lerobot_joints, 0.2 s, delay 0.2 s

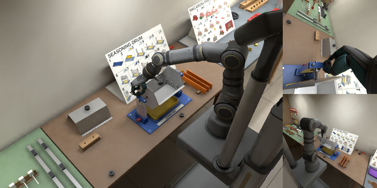R joints -18 1 2 119 34 34 -56, 419 198 188, -1 -1 -100, 62 78 -2, 8, tips 12 25 104, 13 55 105, 6 37 54. Torso joints 518. Base. Camera -241 804 1116, 50 -48 -72, -69 -72 -1
{"j1.pos": -18.0, "j2.pos": 0.5, "j3.pos": 1.7, "j4.pos": 118.8, "j5.pos": 33.8, "j6.pos": 33.7, "j7.pos": -55.8, "grip.pos": 10, "thumb_x.pos": 12.4, "thumb_y.pos": 24.9, "thumb_z.pos": 103.7, "index_x.pos": 13.1, "index_y.pos": 54.5, "index_z.pos": 105.2, "middle_x.pos": 5.5, "middle_y.pos": 36.7, "middle_z.pos": 54.4, "t1.pos": 518.1, "forward.pos": 0.0, "left.pos": 0.0, "turn_left.pos": 0.0}

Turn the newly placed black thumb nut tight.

{"j1.pos": -16.5, "j2.pos": -3.2, "j3.pos": 15.3, "j4.pos": 122.8, "j5.pos": -23.9, "j6.pos": 27.3, "j7.pos": 37.3, "grip.pos": 0, "thumb_x.pos": 14.4, "thumb_y.pos": 36.7, "thumb_z.pos": 100.0, "index_x.pos": 15.1, "index_y.pos": 41.9, "index_z.pos": 101.0, "middle_x.pos": 5.5, "middle_y.pos": 37.5, "middle_z.pos": 53.3, "t1.pos": 518.1, "forward.pos": 0.0, "left.pos": -0.1, "turn_left.pos": 0.0}
